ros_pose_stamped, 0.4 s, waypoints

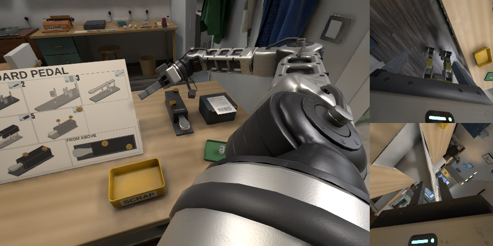R 425 -420 167, 49 79 -36, -61 61 50, 34. L 367 168 315, 0 0 -100, 0 -100 0, 110. Base. Head -61 40. Camera 81 -74 446, 37 -67 -64, -87 -49 0
right_pose: {position: {x: 0.4246, y: -0.4198, z: 0.1673}, orientation: {x: -0.184, y: 0.805, z: 0.401, w: 0.397}}
right_gripper: {position: 0.0337}
left_pose: {position: {x: 0.3671, y: 0.1679, z: 0.3149}, orientation: {x: -1.000, y: -0.001, z: 0.000, w: 0.000}}
left_gripper: {position: 0.1100}
base: {forward: 0.0000, left: 0.0000, turn_left: 0.000}
head: {pan: -1.064, tilt: 0.697}

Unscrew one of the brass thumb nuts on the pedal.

right_pose: {position: {x: 0.4224, y: -0.4376, z: 0.1576}, orientation: {x: -0.050, y: 0.869, z: 0.401, w: 0.287}}
left_pose: {position: {x: 0.3675, y: 0.1676, z: 0.3153}, orientation: {x: -1.000, y: -0.001, z: 0.000, w: 0.000}}
